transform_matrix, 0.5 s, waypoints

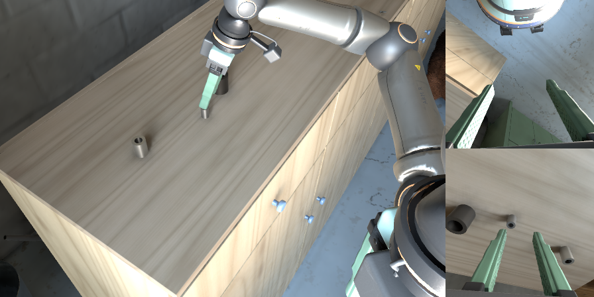R 347 -577 78, 28 -15 -95, 48 88 0, 40. L 283 -30 254, 0 0 -100, 0 100 0, 80. Camera 417 49 596, -10 -67 -73, -98 18 -3
right matrix: -0.833 0.477 0.279 0.347 0.452 0.879 -0.152 -0.577 -0.318 0.000 -0.948 0.078; gripper: 0.040
left matrix: -1.000 0.000 0.000 0.283 0.000 1.000 -0.001 -0.030 0.000 -0.001 -1.000 0.254; gripper: 0.080

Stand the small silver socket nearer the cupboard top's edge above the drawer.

right matrix: -0.815 0.502 0.291 0.356 0.470 0.865 -0.176 -0.602 -0.340 -0.006 -0.941 0.064
left matrix: -1.000 0.000 0.000 0.283 0.000 1.000 0.000 -0.030 0.000 0.000 -1.000 0.254
